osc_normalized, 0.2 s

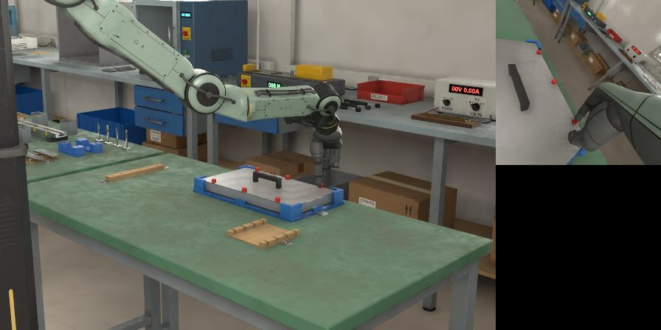R 777 -50 72, -9 -7 -99, 74 66 -12, 11, tips 19 35 149, 21 78 151, 8 52 89, -13 48 80. Base. Camera -479 -1552 624, 54 80 -26, 83 -56 0

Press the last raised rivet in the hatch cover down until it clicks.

[-0.002, -0.003, -0.038, 0.000, 0.000, 0.000, 0.81, 0.000, 0.000, 0.000, 0.000, 0.000, 0.000, 0.000, 0.000, 0.000, 0.000, 0.000, 0.000, 0.000, 0.000, 0.000]
